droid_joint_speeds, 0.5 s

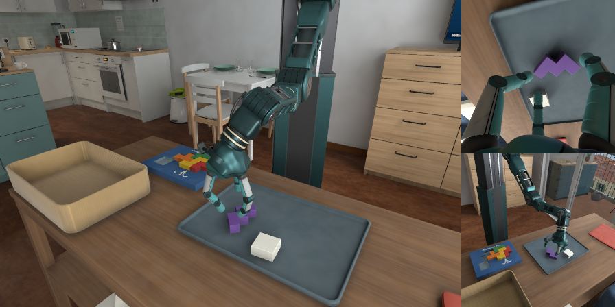R joints 20 39 59 -31 -73 -128, 580 -243 79, 0 0 -100, -35 94 0, 75, tips 0 -20 153, 71 41 152, -30 17 152. Torso joints 692. Base. Camera 1151 -173 475, -90 -10 -42, -10 99 -2

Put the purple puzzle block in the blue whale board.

[0.00, 0.00, 0.02, 0.00, -0.01, -0.01, 0.50, 0.000, 0.000, 0.000, 0.000, 0.000, 0.000, 0.000, 0.000, 0.000, -0.027, 0.000, 0.000, 0.000]
